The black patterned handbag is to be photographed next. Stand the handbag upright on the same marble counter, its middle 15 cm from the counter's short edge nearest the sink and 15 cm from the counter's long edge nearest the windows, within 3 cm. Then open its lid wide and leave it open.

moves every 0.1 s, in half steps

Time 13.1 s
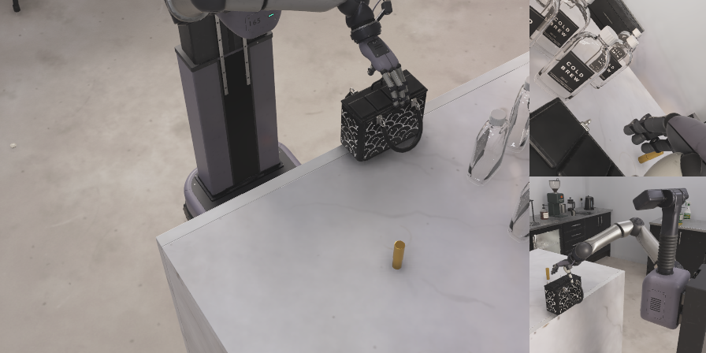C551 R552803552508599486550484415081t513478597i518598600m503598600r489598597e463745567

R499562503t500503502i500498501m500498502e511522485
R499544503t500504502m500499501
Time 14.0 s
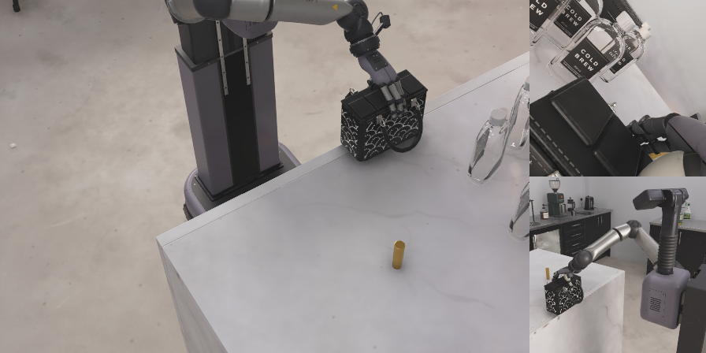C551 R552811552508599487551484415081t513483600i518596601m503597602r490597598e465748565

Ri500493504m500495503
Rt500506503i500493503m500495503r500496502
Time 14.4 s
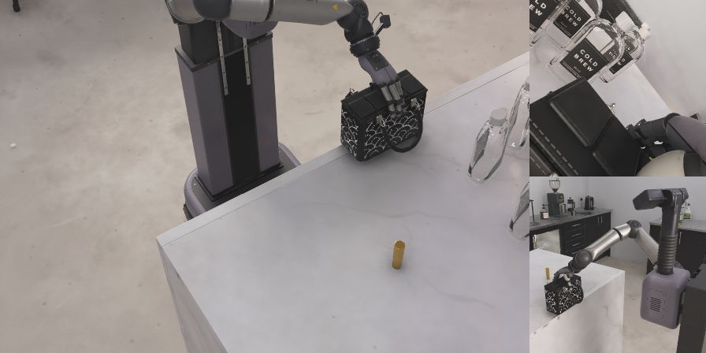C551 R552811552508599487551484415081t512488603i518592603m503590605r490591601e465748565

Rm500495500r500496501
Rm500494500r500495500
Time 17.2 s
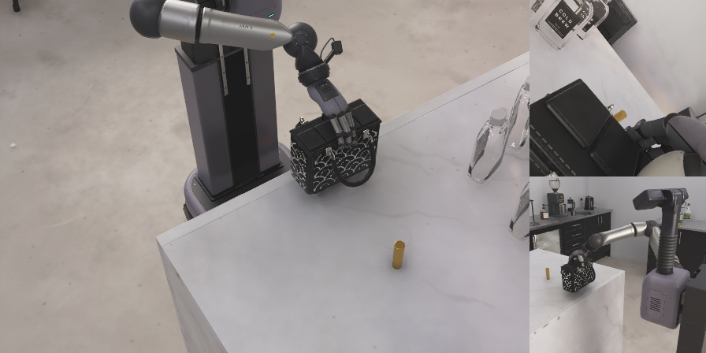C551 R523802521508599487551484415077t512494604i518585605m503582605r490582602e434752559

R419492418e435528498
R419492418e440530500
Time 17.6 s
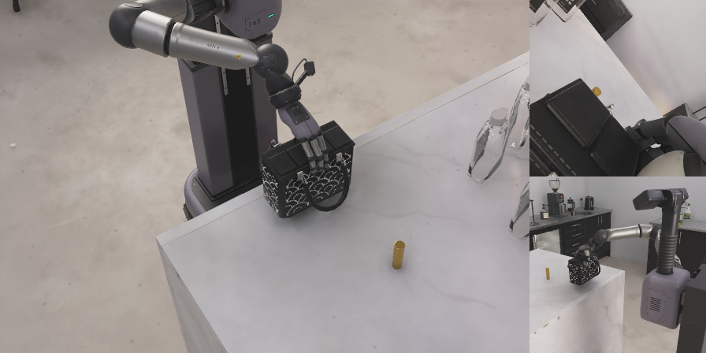C551 R508802506508599486550484415077t512494604i518585605m503582605r490582603e423757559

R419496420
R419496420
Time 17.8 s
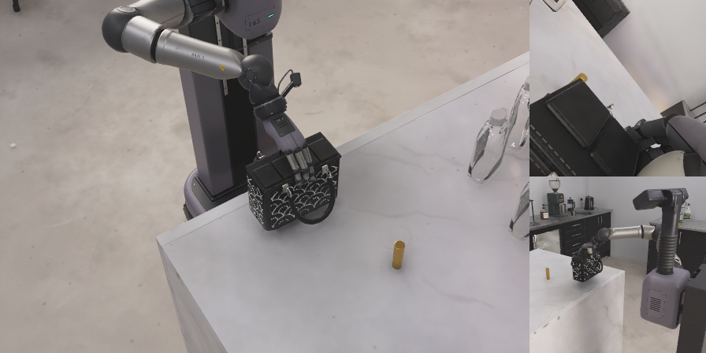C551 R501802499508599486550484415077t512494604i518585605m503582605r490582603e419760559

R419498418
R419500418
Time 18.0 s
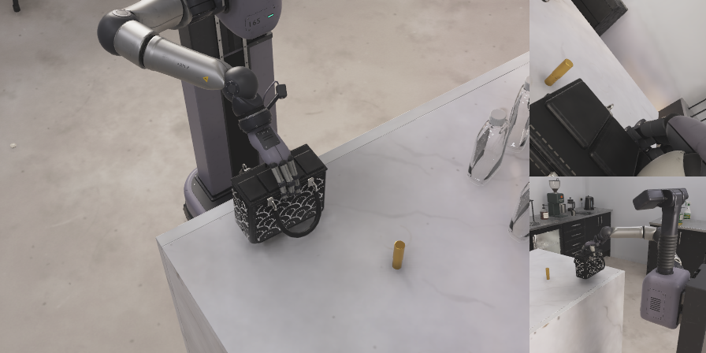C551 R494802491508599486550484415077t512494604i518585605m503582605r490582603e416762559

R421504419
R429508427
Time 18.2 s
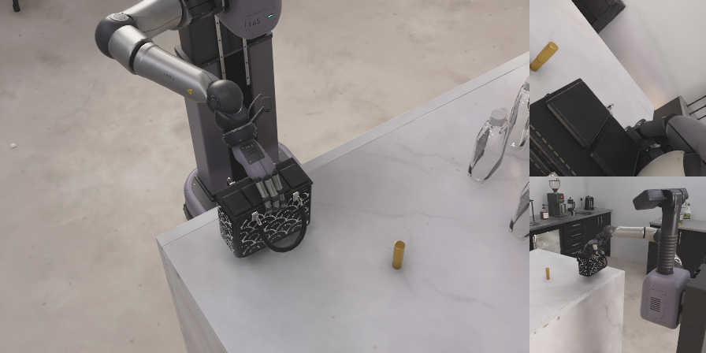C551 R486803483508599486550484415077t512494604i518585605m503582605r490582603e415764559

R440516440e494532490
R459526460e495528491
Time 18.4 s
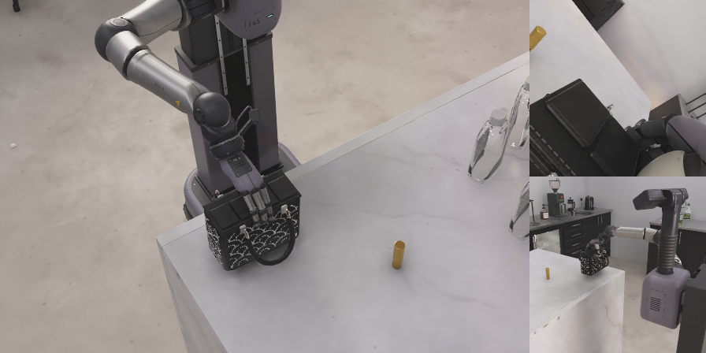C551 R481805478508599486550484415077t512494604i518585605m503582605r490582603e414766558

R475532480
R492526495
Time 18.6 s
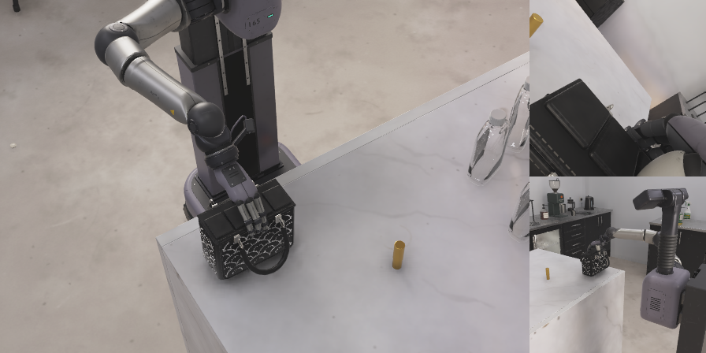C551 R479808476508599486550484415077t512494604i518585605m503582605r490582603e414769558

R499516503
R501506504
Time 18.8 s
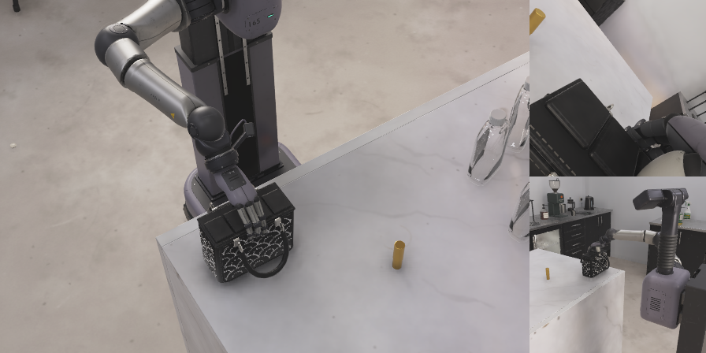C551 R479810476508599486550484415077t512494604i518585605m503582605r490582603e413769557

R501498504500500500500t500540500i499478503r500493501
hold
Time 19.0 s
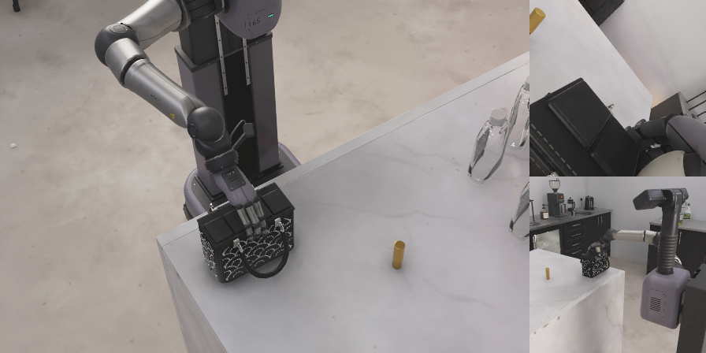C551 R479810476508599486550484415077t512494604i518586605m503581605r490582603e413769557

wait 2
R502498506t500520502i500489502m500491500r500497500
R501496504t501500500i500499500m501500500r501500500
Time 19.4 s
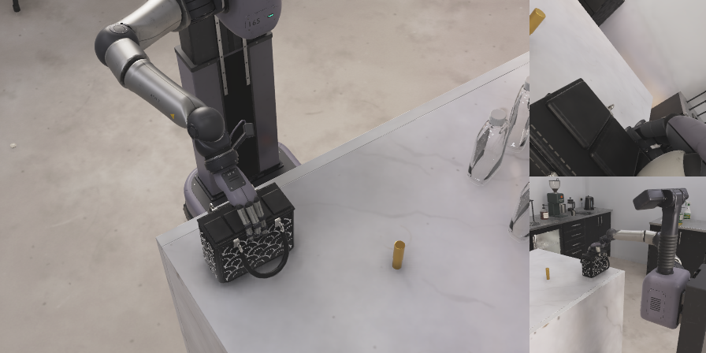C551 R479810476508599486550484415078t512493604i517586605m503581605r489582603e413769557

R501486504t500499500i500501500m500502500r500502500
R501470504t500498500i500502500m500503500r500503500
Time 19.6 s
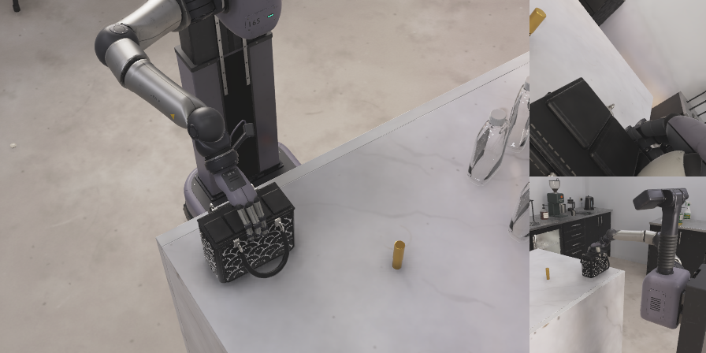C551 R479810476508599486550484415081t513490603i518587604m504583605r490583603e414769557

R500444504503500501500t499499500i500502500m500503500r500503500
R498430505505500502500t500496498i500506497m500509498r500508498
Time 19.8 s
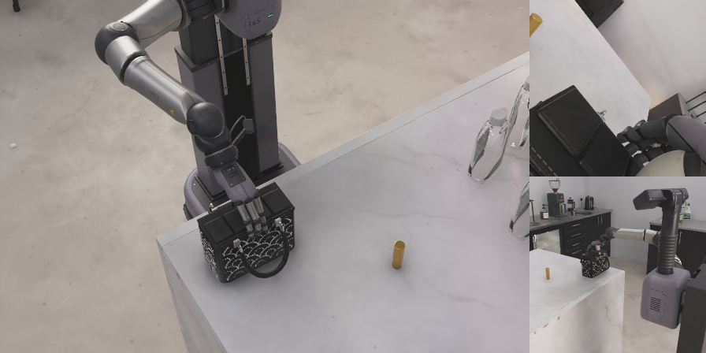C551 R479806476508599487550484415081t512489603i518589604m503585606r490585603e414768558

R494422511508500503500t500489494i500513492m500515494r500516493
R488426518508500505500t498490494i500511493m500514493
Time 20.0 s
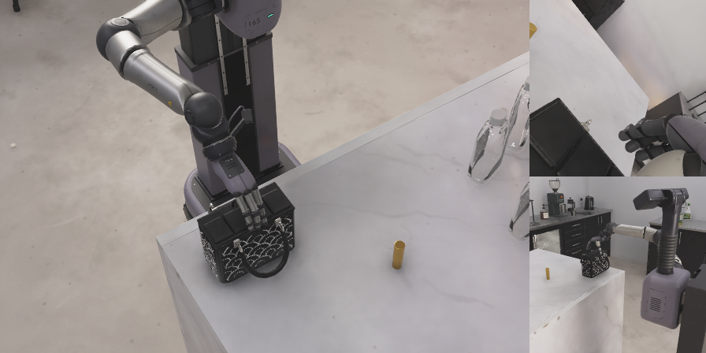C551 R479800476507599489550487415081t512485601i518593602m503592603r490593601e415766558

R480448525507500506500t498493496
R478470526504500505500i500502499
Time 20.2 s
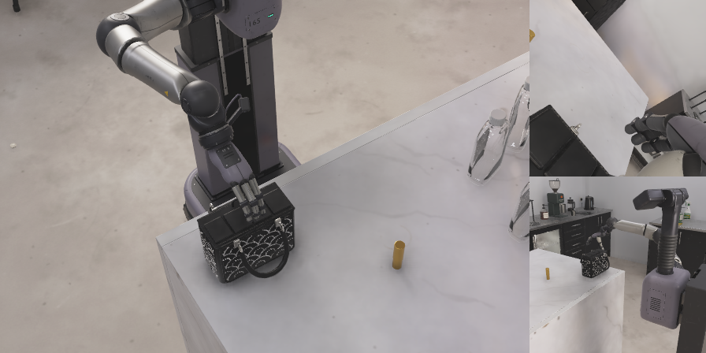C551 R477794478506599491550489414081t511479598i518600597m503600599r489601596e415764559

R482490520503500503500t500498499
R491496510t502500499
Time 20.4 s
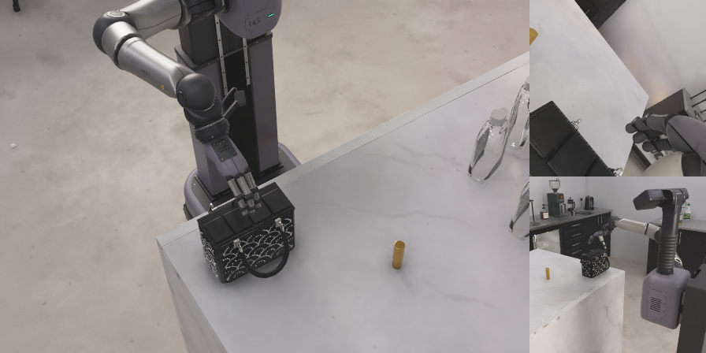C551 R475793480505600492550491414081t511478597i518601597m503601598r489601596e413763560

hold
hold
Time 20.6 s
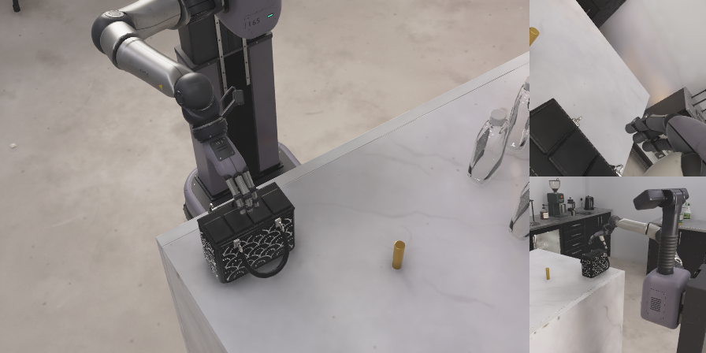C551 R475793481505600493550491414081t512478597i518600597m503601598r489601596e413763560

hold
hold
hold
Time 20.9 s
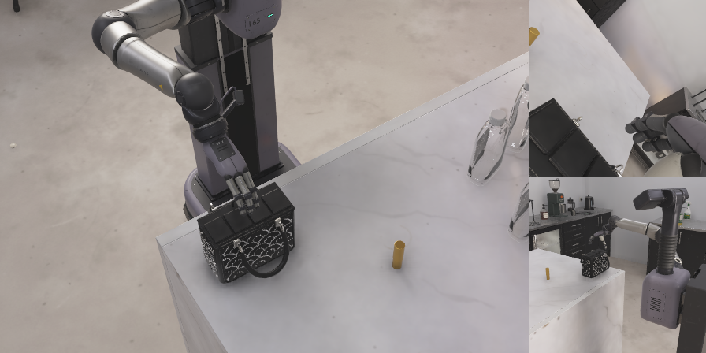C551 R475793481504600493550491414081t513479597i518600597m503601598r489601596e413763560

Rm500499501
Rt500502502i498497503m500490502r500492502
Rt502505504i497493505m500455494r500465503
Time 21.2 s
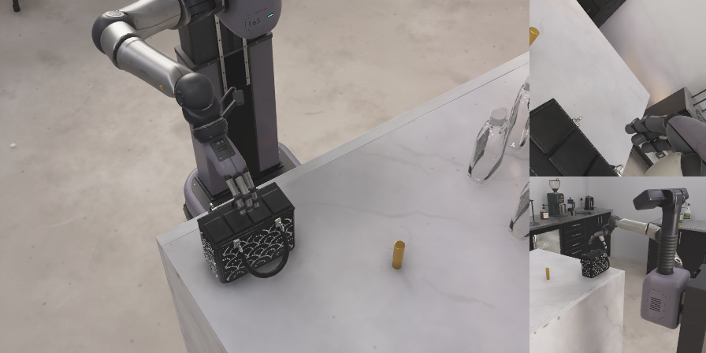C551 R475793481504600493550491414081t513479598i517600599m503594600r489596597e413763560

Rt501509505i496490505m501441476r501438482
Rt500509504i497491504m502452464r502444461
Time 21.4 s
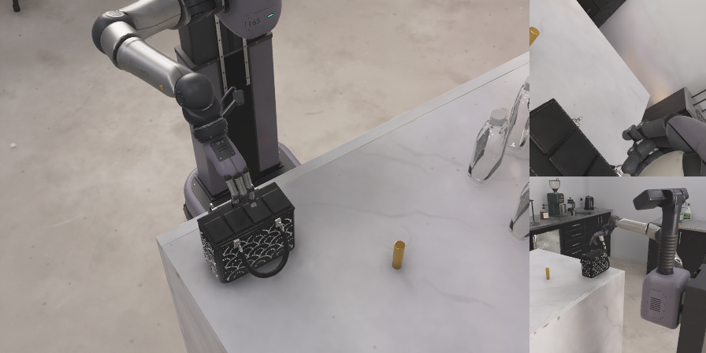C551 R475793481504600493550491414074t514485601i514593602m504549586r490551591e413763560

Rt500506503r501469462
Rt499503502m501494488r501492478
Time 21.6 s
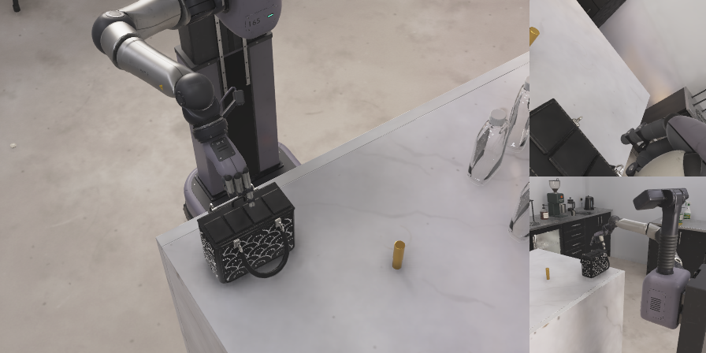C551 R475793481504600493550491414063t513488603i513590603m505537566r491534562e413763560

Rm500499494
Ri500499500r501500495
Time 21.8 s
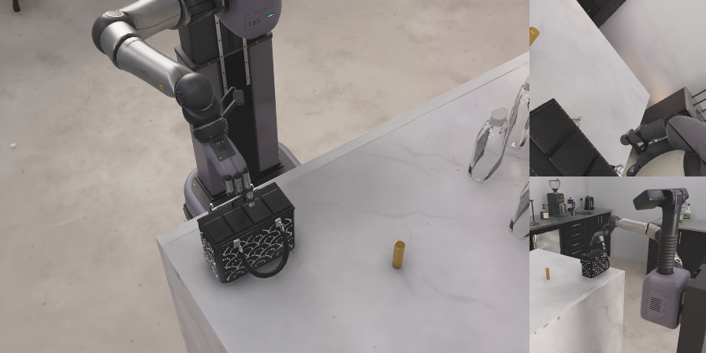C551 R475793481504600493550491414061t513489603i513590604m505537564r491533559e413763560

R501504504t500513502i500492502m500500497
R501512504t500516501i500488501
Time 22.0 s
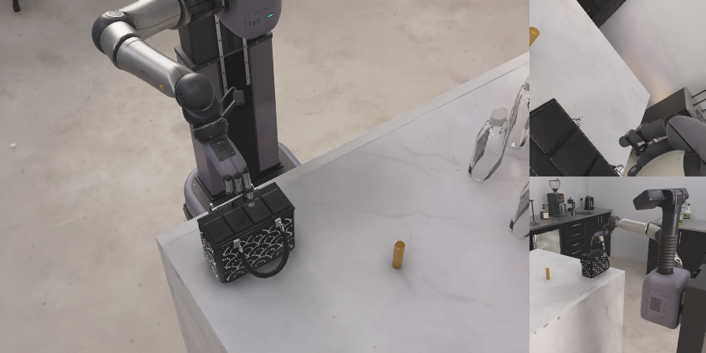C551 R475793481504600493550491414053t513496605i513585605m505537562r492534556e413763560

R500522504t500514501i500484501r500500499
R499526503t500510499i500487500
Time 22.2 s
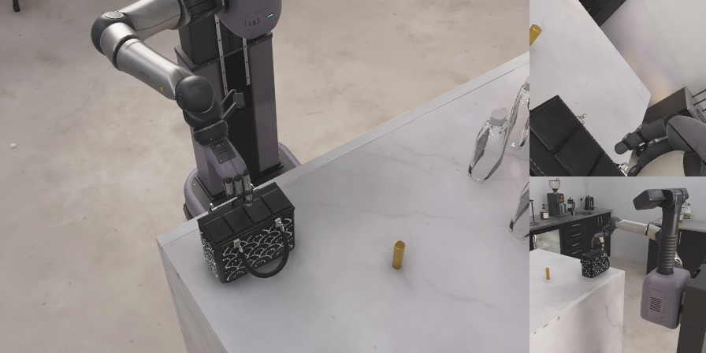C551 R475795481504600493550491414039t513505605i513574605m505537562r492534556e412764560

R499528503500502500500t500512500i500487500
R501528502t500514500i500488500
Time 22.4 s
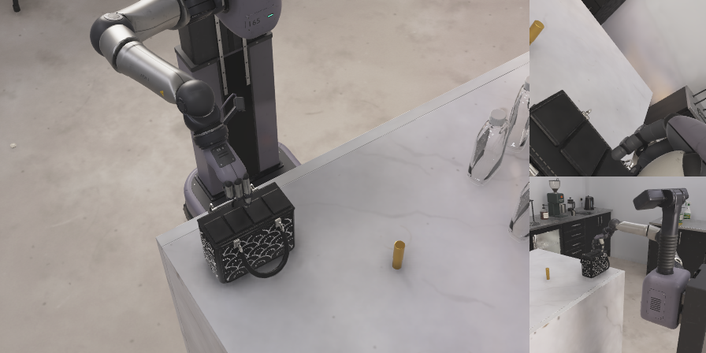C551 R474798481504600493550492414028t513511605i513567605m505537562r492534556e412765560

R501524504t500512500i500488500
R501520504t500509500i500489500
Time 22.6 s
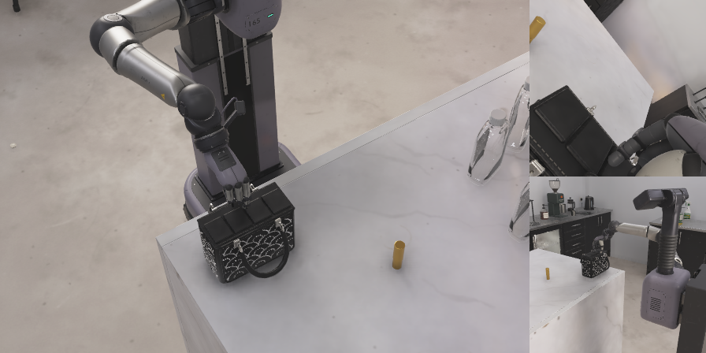C551 R474800481504600493550491414017t513519605i513560605m505537562r492534556e411765560

R501512504t500502500i500495500e495512498
Rt500503500i500496500
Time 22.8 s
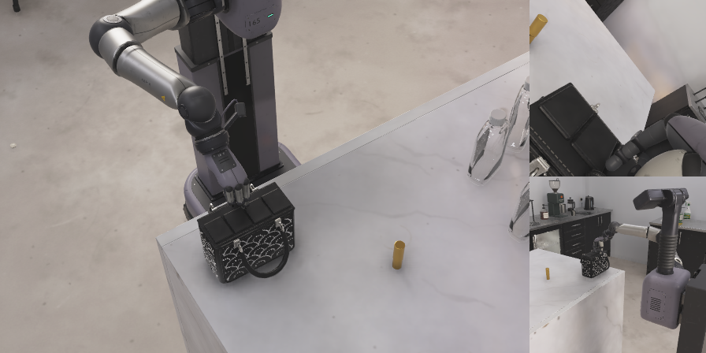C551 R474802481504600493550491414013t513521605i513556605m505537562r492534556e411766560

Rt500501500
Rt500506499i500494499m500500499r500500499
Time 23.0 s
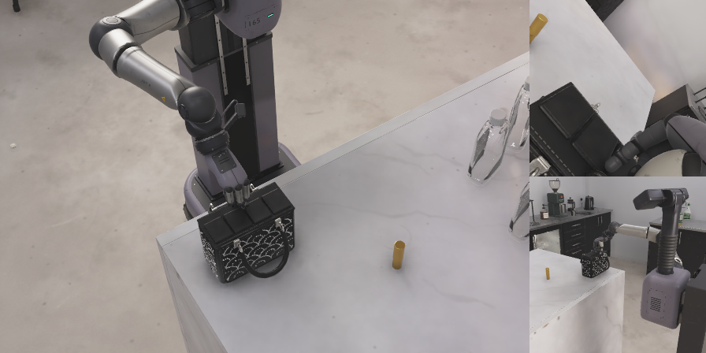C551 R474802481504600493550491414012t513522605i513555605m505537562r492534556e411767560

R501498502t500502500i500498500m500499500r499500500
Rt500506499i500495499m500500499r500500499
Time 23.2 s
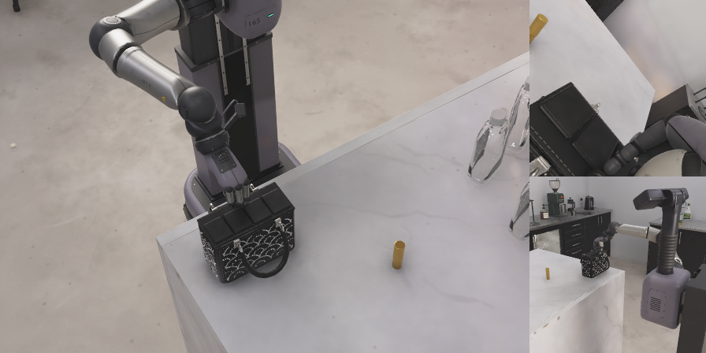C551 R474802481504600493550491414008t513524604i513552605m505536562r491534555e411767560

Rt500504500i500497500m500500501r500500501
Ri500496500
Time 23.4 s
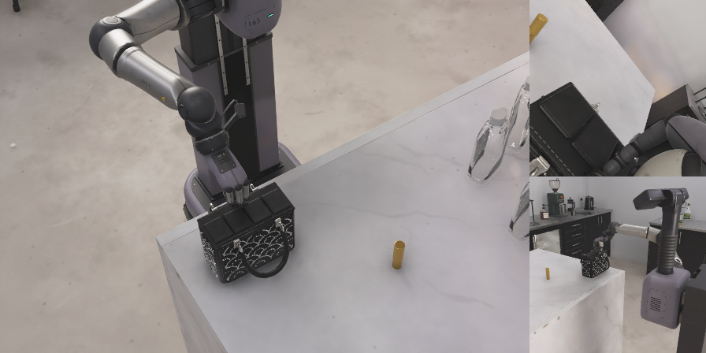C551 R474802481504600493550491414003t513527604i513550605m505537562r492534555e411767560

Rt499503501i500497501
Rt499503500i500496500
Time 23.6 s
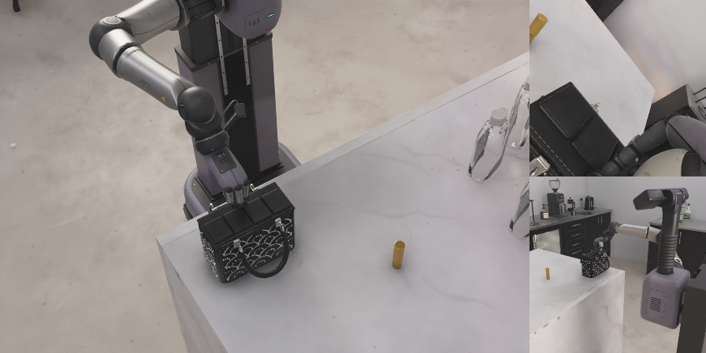C551 R474802481504600493550491414001t513529605i513548606m505537563r492534556e411767560

Rt500504500i501495500
Rt500506500i501494500r500500499
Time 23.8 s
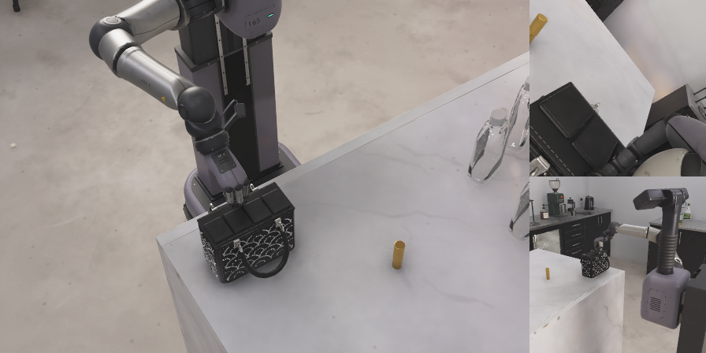C551 R474802481504600493550491414000t512530605i514546606m505537563r492534556e411767560

Rt500503500
Rt500504498i500497498m500500499
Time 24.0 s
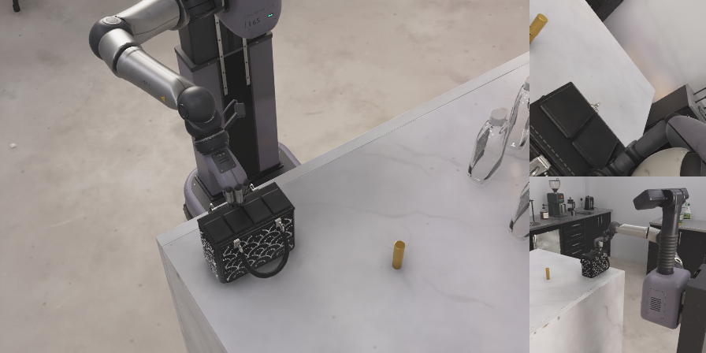C551 R474802481504600493550491414000t512531605i514543605m505537563r492534555e411767560

Rt501508497i501494497m500500497r500500498
Rt502512495i502492496r500500497
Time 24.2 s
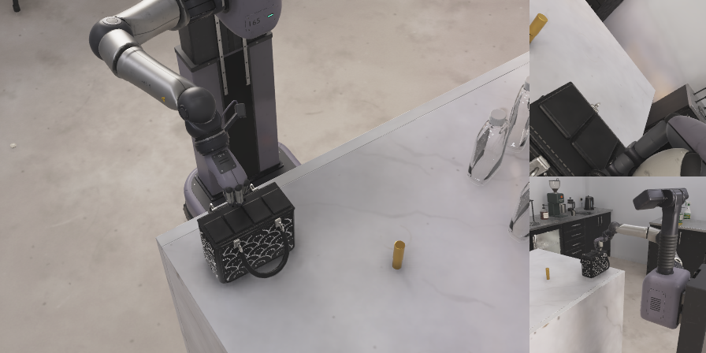C551 R474802481504600493550492414000t512531604i514541605m505537561r492534554e411767560

R503492501501500502500i501493496m500500497
R504484499503500503500t501516495i501490496m500500497r500500498
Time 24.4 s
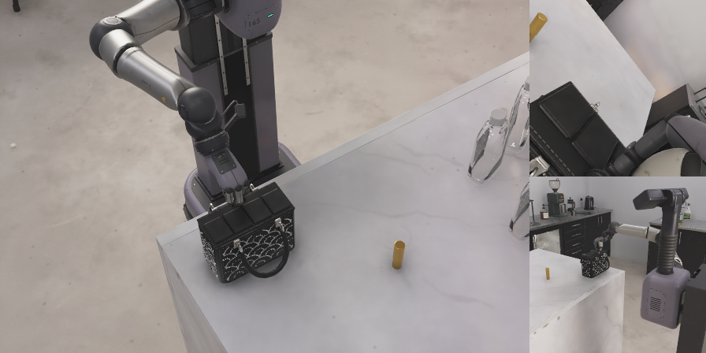C551 R474802481504600493550492414000t513532604i514541605m505537559r492534552e411767560

R508472493508500505500t501515496r500500498
R512464487514500509500m500500497r500500498
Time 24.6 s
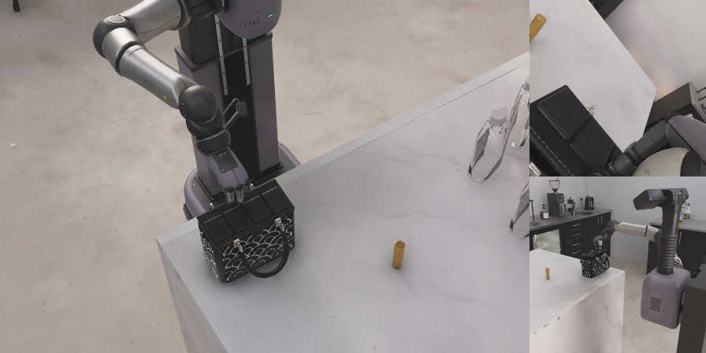C551 R475799480502600496550495413000t513532605i514540605m505537557r492534551e413766559

R514460480517500511500
R518462476520500512500m500500498r500500498
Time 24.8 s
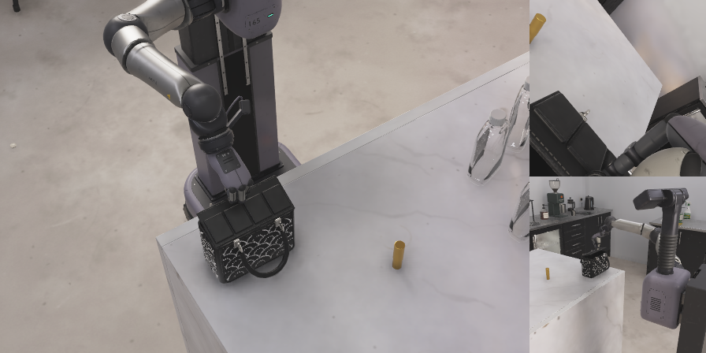C551 R476796478499600502550502413000t513532605i514541605m505537556r492534550e419763557

R518466474517500511500m500500498r500500498
R517474476514500508500
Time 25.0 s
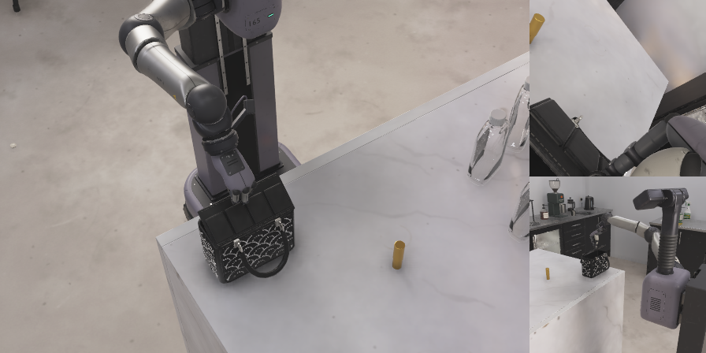C551 R477793475496600508549509414000t513533605i514541605m505537555r492534549e427762555

R511482485508500505500
Rm500501498r500501499
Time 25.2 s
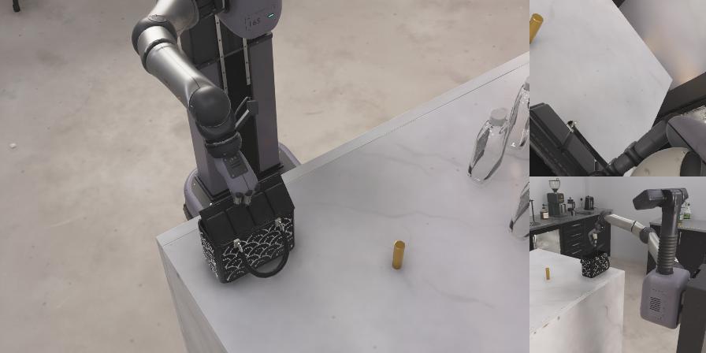C551 R478792474494599510549512414000t513533605i514541605m505537554r492534549e434762554

R503494501
hold
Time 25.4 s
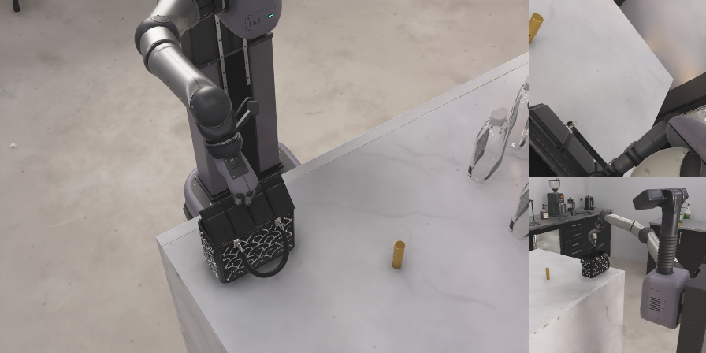C551 R478792474494599511549512414000t513533605i514541605m505538553r492535548e435762553

hold
Rr500501499
hold
R502494506
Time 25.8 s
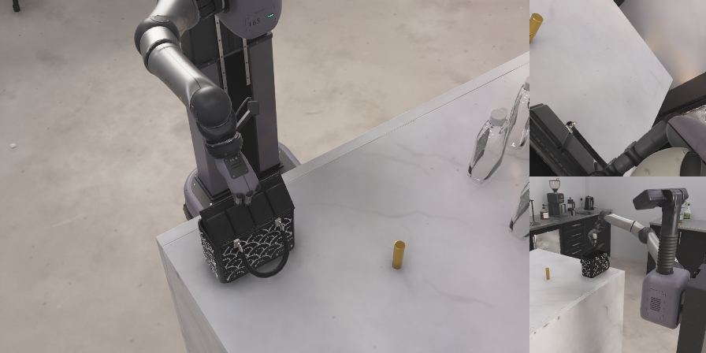C551 R478792474494599510549512414000t513533605i514541605m505538553r492535547e435762553

hold
hold
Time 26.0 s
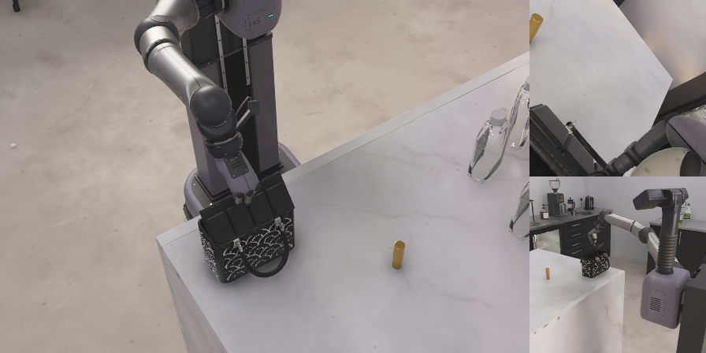C551 R478792474494599510549512414000t513533605i514541605m505538553r492536547e435762553

hold
R500494506t501511496i502492497
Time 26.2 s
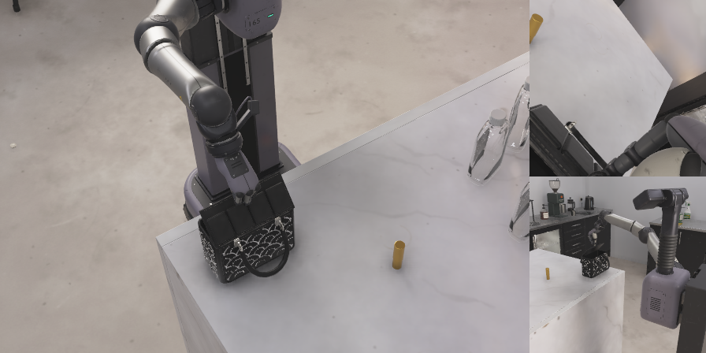C551 R478792474494599510549512414000t513533605i514541605m505538553r492536547e435762554

R501492508t500504499i500497499
R501488508t500499500i500501500
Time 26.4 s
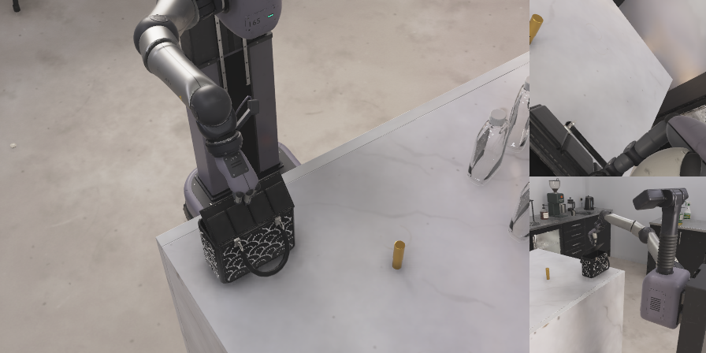C551 R478792474494599510549512414000t512533605i515542605m505538553r492536547e435762554

R500486506497498499500t500498500i499502501
R500482506494498496500t500497500i499503501
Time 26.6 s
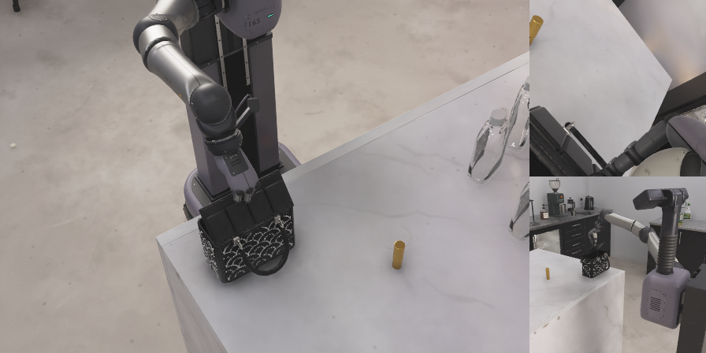C551 R478791474494599510549512414000t512531605i514543605m505538553r492536547e435761554

R498480507492500495500t500496500i499504501
R495482510489500494500t500489499i498516500m500499504r500499504
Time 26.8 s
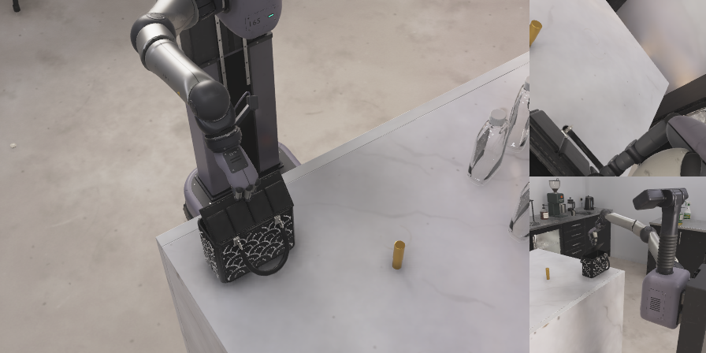C551 R479789475496600508550509414000t512529605i513546606m505538553r492536547e433761554

R492490514490500495500t501483499i499524498m500500505r500498505
R491500516490500495500t500488499i499519499m500499504r500499506
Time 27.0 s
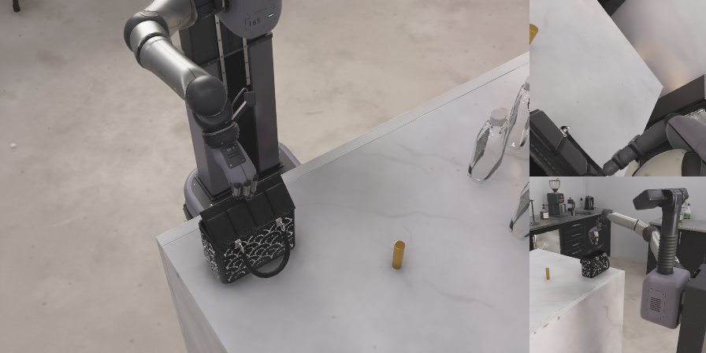C551 R478788475497600504550505414013t512521605i512557606m505537556r492534550e429760555

R492512518492500495500t500494500i500507499m500498504r500499505
R496524512491500493500m500500504
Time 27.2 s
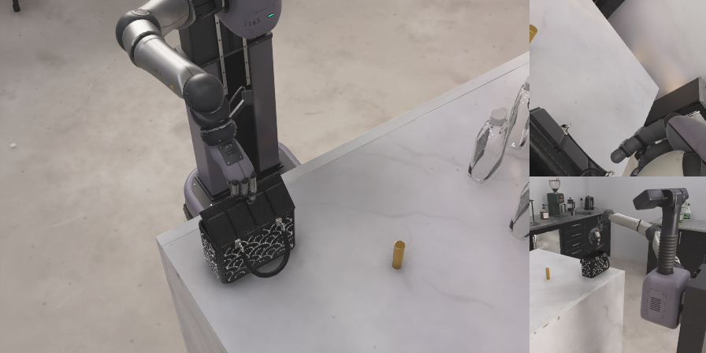C551 R477789477499600501550502413023t512515604i512566605m505536558r492534553e425760556

R503530503491500493500i500497500m500500504r500500502
R512520487492500495500m500501503
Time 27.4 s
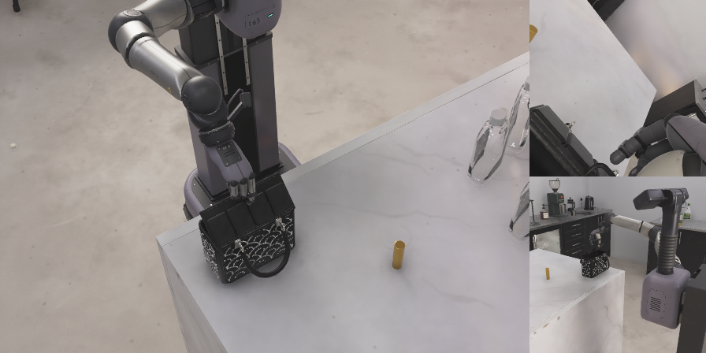C551 R477792477501600498550498413023t512515605i512564605m505537561r492534555e422761557

R518502474494500496500i500499500
R525484465494500496500
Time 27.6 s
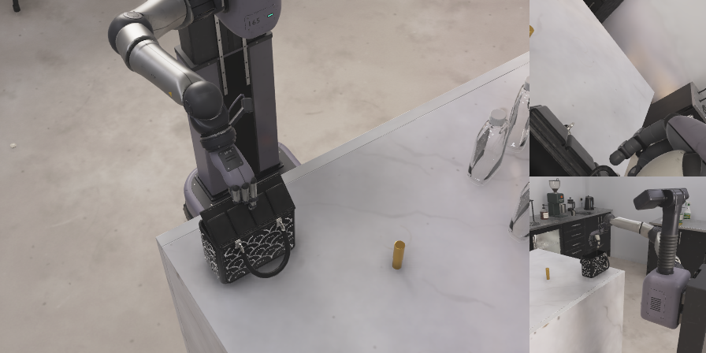C551 R478793475502600496550496414023t512515605i512564605m505537562r492534555e423762556

R526476462492500497500
R526476462492500497500
